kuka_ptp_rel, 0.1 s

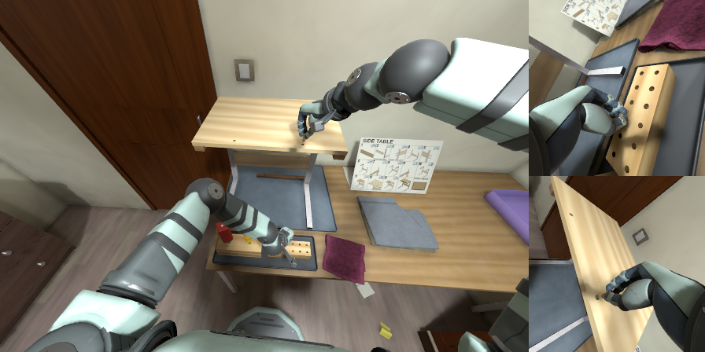R joints 143 27 63 96 48 -15 -43, 549 -65 543, 14 4 -99, 84 52 14, 1, tips 13 32 104, 20 46 105, 5 46 105, -8 34 54. L joints 85 -4 42 91 24 39 -31, 436 -58 64, 0 0 -100, -88 48 0, 0, tips 13 -34 103, 19 -47 105, 5 -46 104, -8 -34 50. Torso joints 830. Base. Head 6 48. Camera 134 6 822, 67 7 -74, 10 -100 0

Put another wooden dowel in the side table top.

R: GRIP(0.1)
L: PTP_REL {A1 0.31, A2 0.10, A3 0.20, A4 0.42, A5 0.32, A6 0.06, A7 0.22}
